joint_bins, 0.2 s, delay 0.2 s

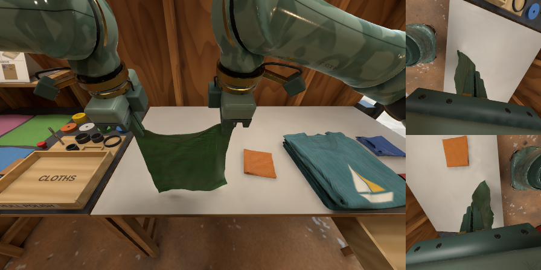R joints 114 22 -73 110 143 -133 48, 444 -54 1111, 26 1 -96, -96 1 -26, 2. L joints 142 40 -105 119 138 -99 16, 443 150 1105, 27 0 -96, 96 0 27, 2. Torso joints 268. Base. Head 0 40. Camera 180 0 1313, 76 0 -64, 0 -100 0

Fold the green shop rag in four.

119 128 128 123 120 128 121 6 120 126 126 123 120 130 125 1 128 128 128 128 128 128
